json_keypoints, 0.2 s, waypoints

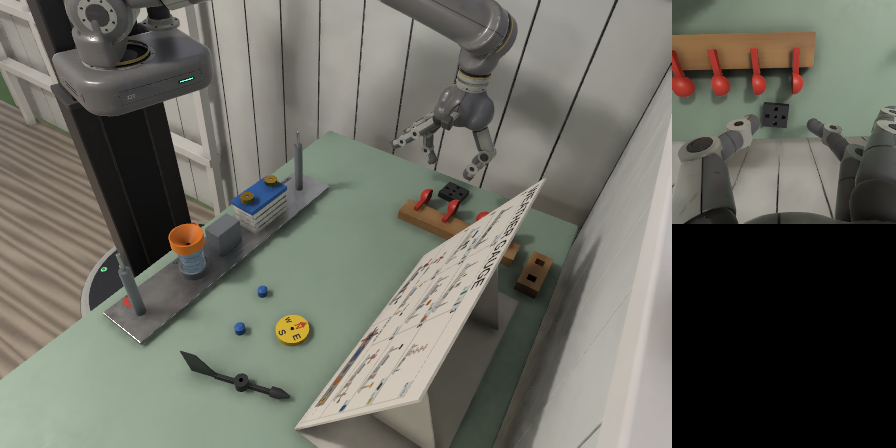R 656 430 100, -1 -2 -100, -98 -18 1, 64, tips 0 -45 176, 30 122 159, 0 42 178, -30 124 157. Base. Camera 1083 -321 665, -53 51 -68, 67 74 4
{"arm": {"points": [656.5, 432.0, 219.9, 697.1, 437.5, 99.6, 614.6, 422.5, 100.3], "thumb": [0.0, -44.9, 175.6], "index": [30.3, 122.4, 159.1], "middle": [0.0, 42.2, 178.0], "ring": [-30.3, 124.5, 157.0]}, "base": [0.0, 0.0, 0.000]}

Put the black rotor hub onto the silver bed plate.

{"arm": {"points": [664.8, 456.5, 195.7, 706.4, 462.3, 75.8, 624.0, 450.3, 75.6], "thumb": [0.0, -44.8, 175.6], "index": [30.3, 125.6, 155.9], "middle": [0.0, 42.4, 178.0], "ring": [-30.3, 124.2, 157.2]}, "base": [0.1, 0.0, 0.000]}
